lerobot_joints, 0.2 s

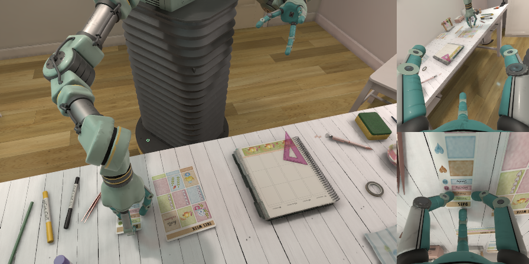R joints 29 67 -18 68 -150 105 114, 430 -665 19, 10 -9 -99, 94 32 7, 39, tips 0 -28 147, 24 14 147, -24 14 147. L joints 30 39 -25 124 -105 69 -132, 428 50 201, 16 -94 -29, -97 -20 12, 142, tips 0 82 147, 71 -41 147, -71 -41 147. Torso joints 291. Camera 721 -786 632, -41 53 -74, 79 62 1
{"right_j1.pos": 29.4, "right_j2.pos": 66.9, "right_j3.pos": -17.9, "right_j4.pos": 67.6, "right_j5.pos": -150.4, "right_j6.pos": 105.3, "right_j7.pos": 114.3, "right_grip.pos": 27, "right_thumb_x.pos": 0.0, "right_thumb_y.pos": -27.7, "right_thumb_z.pos": 146.9, "right_index_x.pos": 23.8, "right_index_y.pos": 13.6, "right_index_z.pos": 146.8, "right_middle_x.pos": -23.9, "right_middle_y.pos": 13.6, "right_middle_z.pos": 146.8, "left_j1.pos": 30.3, "left_j2.pos": 39.1, "left_j3.pos": -25.1, "left_j4.pos": 123.7, "left_j5.pos": -104.6, "left_j6.pos": 69.3, "left_j7.pos": -132.5, "left_grip.pos": 100, "left_thumb_x.pos": 0.0, "left_thumb_y.pos": 82.0, "left_thumb_z.pos": 146.6, "left_index_x.pos": 71.1, "left_index_y.pos": -41.0, "left_index_z.pos": 146.5, "left_middle_x.pos": -71.1, "left_middle_y.pos": -41.1, "left_middle_z.pos": 146.5, "t1.pos": 290.7}

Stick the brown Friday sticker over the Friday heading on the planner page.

{"right_j1.pos": 29.2, "right_j2.pos": 66.9, "right_j3.pos": -19.5, "right_j4.pos": 66.6, "right_j5.pos": -148.5, "right_j6.pos": 102.6, "right_j7.pos": 115.4, "right_grip.pos": 28, "right_thumb_x.pos": 0.0, "right_thumb_y.pos": -27.7, "right_thumb_z.pos": 146.9, "right_index_x.pos": 24.2, "right_index_y.pos": 13.7, "right_index_z.pos": 146.9, "right_middle_x.pos": -24.2, "right_middle_y.pos": 13.7, "right_middle_z.pos": 146.9, "left_j1.pos": 30.5, "left_j2.pos": 39.1, "left_j3.pos": -25.2, "left_j4.pos": 123.7, "left_j5.pos": -104.7, "left_j6.pos": 69.3, "left_j7.pos": -132.3, "left_grip.pos": 100, "left_thumb_x.pos": 0.0, "left_thumb_y.pos": 82.0, "left_thumb_z.pos": 146.6, "left_index_x.pos": 71.1, "left_index_y.pos": -41.0, "left_index_z.pos": 146.5, "left_middle_x.pos": -71.1, "left_middle_y.pos": -41.1, "left_middle_z.pos": 146.5, "t1.pos": 290.2}
